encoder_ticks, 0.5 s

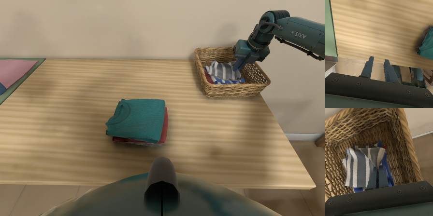R joints 91 35 -98 50 -83 68 -161, 667 -317 59, 28 10 -96, -7 -99 -12, 3. L joints 122 77 -99 113 -74 109 -148, 360 371 213, -1 1 -100, -9 -100 -1, 28. Torso joints 303. Base. Head 0 48. Camera 108 0 429, 67 0 -74, 0 -100 0
3086,2448,937,2612,1104,2826,213,3,3442,2925,923,3330,1204,3289,366,28,303,0,0,2048,2047,2595

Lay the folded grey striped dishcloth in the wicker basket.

3089,2442,920,2612,1081,2830,241,25,3442,2925,923,3330,1204,3289,366,28,303,0,0,2048,2047,2595
